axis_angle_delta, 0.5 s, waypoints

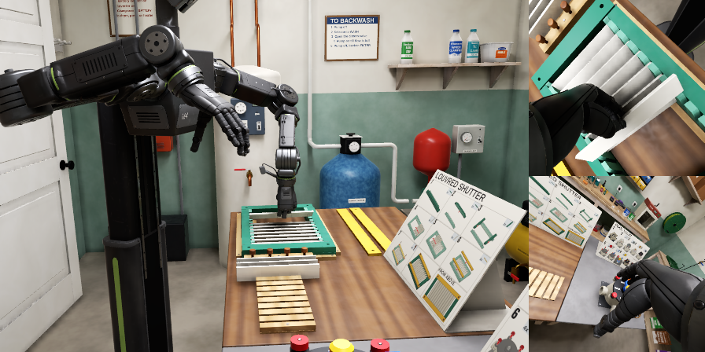R 400 -440 413, 0 0 -100, 100 0 0, 81, tips 13 -10 103, 18 89 104, 3 90 105, -11 90 102, -24 88 86. L 300 259 77, -26 61 -75, -28 69 67, 0, tips 13 -32 103, 20 -44 105, 5 -44 105, -9 -35 47, -18 -35 43. Base. Camera 747 -1185 539, -32 92 -21, 94 33 -2

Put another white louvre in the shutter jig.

right position: 0.0 0.0 0.0
left position: -0.4 1.5 -1.2; rotation: -0.55 0.80 0.23 2.6; thumb: 0.6 -3.7 -2.5; index: -0.5 1.9 -1.1; middle: -0.2 1.8 -1.1; ring: 0.0 0.0 0.0; little: 0.0 0.0 0.0
base: 0.0 0.0 0.0
